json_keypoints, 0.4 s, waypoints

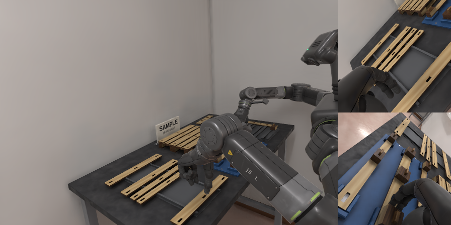R 469 -131 49, 0 1 -100, 2 100 1, 31, tips 14 23 124, 24 69 125, 6 69 125, -10 43 56, -22 42 51. L 336 453 128, 0 0 -100, -96 29 0, 41, tips 15 -19 125, 24 -75 126, 6 -75 126, -10 -40 66, -21 -39 60. Base. Camera 14 907 502, 65 -71 -27, -75 -66 -8
{"right": {"points": [468.2, -132.0, 169.1, 468.2, -156.1, 48.8, 469.0, -105.2, 49.4], "thumb": [14.2, 23.3, 124.0], "index": [23.9, 68.9, 125.2], "middle": [6.4, 69.4, 124.6], "ring": [-10.2, 42.8, 55.5], "little": [-22.0, 42.0, 50.9]}, "left": {"points": [335.8, 452.7, 248.4, 306.7, 461.3, 128.4, 365.1, 443.7, 128.5], "thumb": [14.8, -18.8, 124.6], "index": [24.1, -74.7, 125.6], "middle": [6.3, -75.0, 125.7], "ring": [-9.6, -39.9, 66.4], "little": [-21.0, -38.7, 59.9]}, "base": [0.0, 0.0, 0.000]}

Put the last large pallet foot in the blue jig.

{"right": {"points": [468.3, -131.9, 160.5, 468.3, -149.1, 40.3, 469.3, -112.1, 40.7], "thumb": [16.4, 42.2, 119.0], "index": [22.7, 59.7, 123.0], "middle": [5.6, 61.4, 122.0], "ring": [-10.5, 42.2, 56.0], "little": [-21.1, 41.0, 50.9]}, "left": {"points": [336.1, 453.1, 248.3, 306.8, 461.1, 128.2, 365.7, 443.8, 128.4], "thumb": [14.9, -18.6, 124.6], "index": [24.0, -75.1, 125.6], "middle": [6.3, -75.3, 125.7], "ring": [-9.7, -39.9, 66.0], "little": [-20.7, -38.6, 59.9]}, "base": [-0.1, 0.0, 0.000]}
